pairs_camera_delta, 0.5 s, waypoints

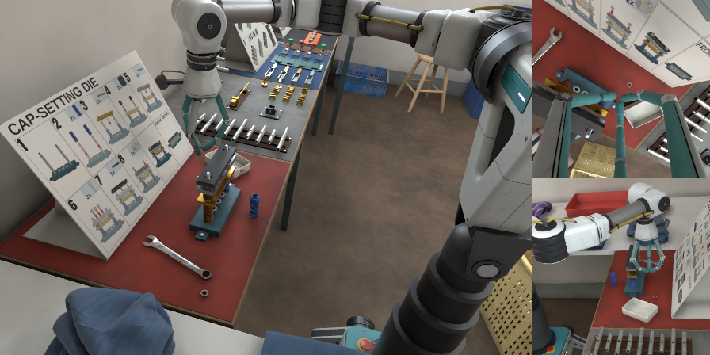R -153 -66 879, -10 80 59, 21 -57 80, 8, tips 0 -17 193, 7 2 191, -7 1 190. Base. Camera 597, 9 -79 -60

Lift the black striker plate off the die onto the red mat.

position x=+37 y=-1 z=-84 rotation rx=+6.2 ry=-50.7 rz=-38.5 grip=+67 thumb thumb_x=+0 thumb_y=-27 thumb_z=+6 index index_x=+31 index_y=+20 index_z=+9 middle middle_x=-31 middle_y=+20 middle_z=+9 | base forward=+0 left=+0 turn_left=+0.0
